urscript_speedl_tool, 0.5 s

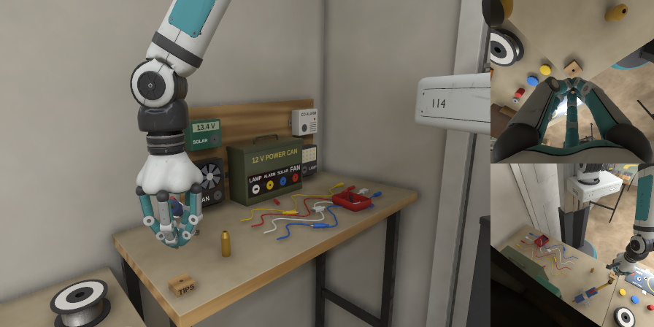R -130 235 475, 0 100 1, 57 1 -82, 2, tips 0 -8 146, 8 -2 150, 6 8 147, -6 8 147, -9 -3 147. Camera 1194, -1 23 97, 100 4 0

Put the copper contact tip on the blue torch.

speedl(in_tool([0.019, -0.101, -0.170, -0.01, 0.00, -0.68]), a=5)
rq_move(254)
set_thumb([0.000, 0.000, 0.000])
set_index([0.000, 0.000, 0.000])
set_middle([0.000, 0.000, 0.000])
set_ring([0.000, 0.000, 0.000])
set_little([0.000, 0.000, 0.000])
